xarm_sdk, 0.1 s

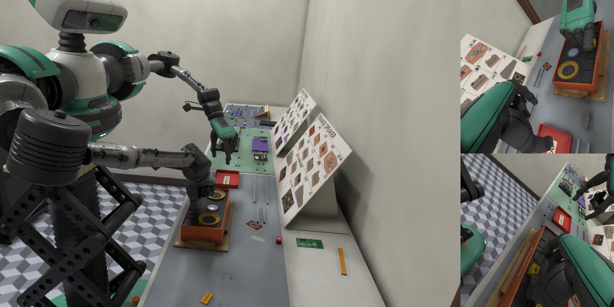R 380 -21 864, 0 0 -100, -12 99 0, 7, tips 17 31 107, 18 61 108, 6 45 63, -10 43 56, -22 42 51. L 404 212 930, 0 0 -100, -77 64 0, 41, tips 15 -9 125, 15 -85 126, 6 -43 74, -10 -40 66, -21 -39 60. Base. Camera 598 -772 1347, -15 92 -37, 98 18 5
right.set_servo_cartesian([380.4, -21.3, 864.4, 180.0, -0.1, -173.0])
right.set_gripper_position(64)
right.move_thumb(17.5, 30.8, 106.8)
right.move_index(17.9, 61.4, 108.0)
right.move_middle(6.5, 44.8, 63.1)
right.move_ring(-9.8, 43.1, 56.0)
right.move_little(-22.1, 42.0, 51.0)
left.set_servo_cartesian([403.8, 211.9, 930.4, -179.8, -0.1, -130.0])
left.set_gripper_position(360)
left.move_thumb(15.2, -8.6, 124.7)
left.move_index(14.9, -85.0, 125.5)
left.move_middle(6.3, -43.5, 73.8)
left.move_ring(-9.6, -40.2, 65.8)
left.move_little(-21.5, -38.7, 59.6)
base.move(0.0, 0.0, 0.0)

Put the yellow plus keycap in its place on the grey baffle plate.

right.set_servo_cartesian([380.6, -21.2, 863.7, 179.9, -0.1, -173.0])
right.set_gripper_position(0)
right.move_thumb(17.3, 34.2, 105.0)
right.move_index(19.0, 56.6, 106.2)
right.move_middle(6.5, 44.8, 63.0)
right.move_ring(-10.0, 42.9, 55.9)
right.move_little(-21.5, 41.6, 50.9)
left.set_servo_cartesian([403.9, 212.0, 930.4, -179.8, -0.1, -130.0])
left.set_gripper_position(358)
left.move_thumb(15.0, -8.5, 124.7)
left.move_index(14.9, -85.6, 125.5)
left.move_middle(6.3, -43.5, 73.9)
left.move_ring(-9.6, -40.2, 65.9)
left.move_little(-21.0, -38.8, 59.1)
